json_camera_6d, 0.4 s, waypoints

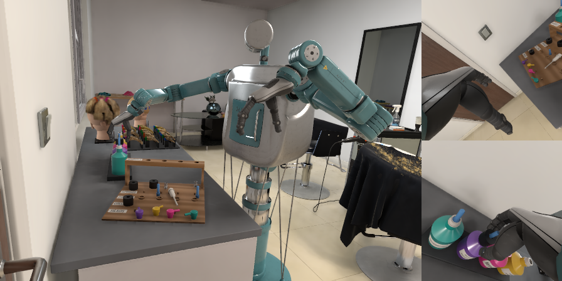R -421 -5 1280, -6 97 25, -99 -3 -10, 45, tips 15 17 124, 24 77 126, 7 76 125. L 131 -31 737, -6 97 24, 93 -3 36, 96, tips 15 12 123, 21 -106 124, 4 -106 125. Base. Camera 476, 6 -97 -24
{"right": {"position": [-0.421, -0.005, 1.280], "rotation": [0.088, 0.252, -0.964, -0.995, -0.031, -0.099], "gripper": 0.045, "thumb": [0.015, 0.017, 0.124], "index": [0.024, 0.077, 0.126], "middle": [0.007, 0.076, 0.125]}, "left": {"position": [0.131, -0.031, 0.737], "rotation": [-0.359, -0.243, 0.901, 0.932, -0.034, 0.362], "gripper": 0.096, "thumb": [0.015, 0.012, 0.123], "index": [0.021, -0.106, 0.124], "middle": [0.004, -0.106, 0.125]}, "base": [0.000, 0.000, 0.000]}

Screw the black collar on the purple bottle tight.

{"right": {"position": [-0.422, -0.006, 1.279], "rotation": [0.754, 0.201, -0.626, -0.655, 0.150, -0.741], "gripper": 0.045, "thumb": [0.015, 0.017, 0.124], "index": [0.024, 0.077, 0.126], "middle": [0.007, 0.076, 0.125]}, "left": {"position": [0.131, -0.031, 0.736], "rotation": [-0.359, -0.242, 0.901, 0.932, -0.035, 0.362], "gripper": 0.096, "thumb": [0.015, 0.012, 0.123], "index": [0.021, -0.106, 0.124], "middle": [0.004, -0.106, 0.125]}, "base": [0.000, 0.000, 0.000]}
